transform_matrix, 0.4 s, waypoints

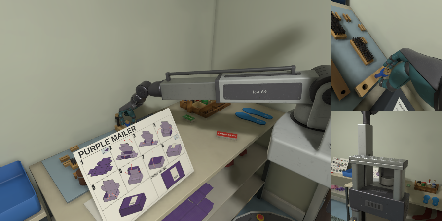R 793 340 100, -1 0 -100, 93 38 0, 38, tips 15 21 122, 24 74 123, 6 74 123, -9 32 78, -18 32 70. Base. Camera -63 849 675, 65 -60 -46, -68 -73 -2
matrix: -0.376 0.926 -0.005 0.793 0.926 0.376 0.000 0.340 0.002 -0.005 -1.000 0.100; gripper: 0.038; thumb: 0.015 0.021 0.122; index: 0.024 0.074 0.123; middle: 0.006 0.074 0.123; ring: -0.009 0.032 0.078; little: -0.018 0.032 0.070
base: 0.000 0.000 0.000

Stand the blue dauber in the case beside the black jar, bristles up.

matrix: -0.371 0.928 -0.009 0.793 0.928 0.371 -0.003 0.340 0.000 -0.009 -1.000 0.100; gripper: 0.027; thumb: 0.015 0.028 0.122; index: 0.024 0.067 0.123; middle: 0.006 0.067 0.123; ring: -0.009 0.031 0.078; little: -0.018 0.032 0.071
